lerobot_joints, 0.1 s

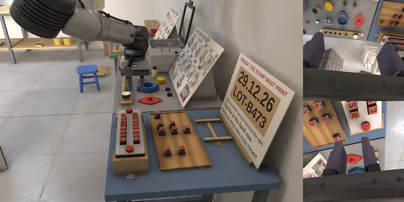R joints 18 85 -57 141 55 -71 151, 244 -356 182, 0 0 -100, -100 2 0, 29. L joints 97 8 -82 97 98 -98 90, 444 -63 458, 0 0 -100, 0 -100 0, 94. Torso joints 392. Base. Camera 274 -1141 546, 3 88 -48, 100 -3 0
{"right_j1.pos": 17.6, "right_j2.pos": 85.3, "right_j3.pos": -56.9, "right_j4.pos": 141.3, "right_j5.pos": 54.9, "right_j6.pos": -70.6, "right_j7.pos": 151.4, "right_grip.pos": 31, "left_j1.pos": 97.2, "left_j2.pos": 8.5, "left_j3.pos": -82.0, "left_j4.pos": 97.1, "left_j5.pos": 98.3, "left_j6.pos": -98.0, "left_j7.pos": 89.7, "left_grip.pos": 100, "t1.pos": 391.5, "forward.pos": 0.0, "left.pos": 0.0, "turn_left.pos": 0.0}

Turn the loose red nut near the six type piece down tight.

{"done": true}
